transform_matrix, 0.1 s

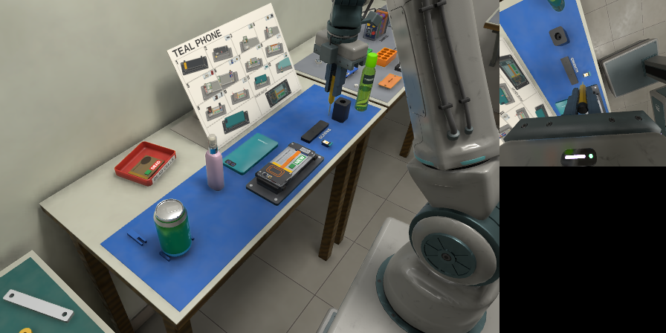R 392 -335 897, 0 1 -100, -94 34 0, 14. Base. Camera 120 431 1359, 41 -62 -67, -84 -55 0
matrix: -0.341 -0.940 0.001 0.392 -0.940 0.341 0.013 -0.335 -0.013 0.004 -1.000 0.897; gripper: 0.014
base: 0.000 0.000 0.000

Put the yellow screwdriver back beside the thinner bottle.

matrix: 0.071 -0.997 0.004 0.393 -0.997 -0.071 0.005 -0.353 -0.004 -0.005 -1.000 0.896; gripper: 0.000
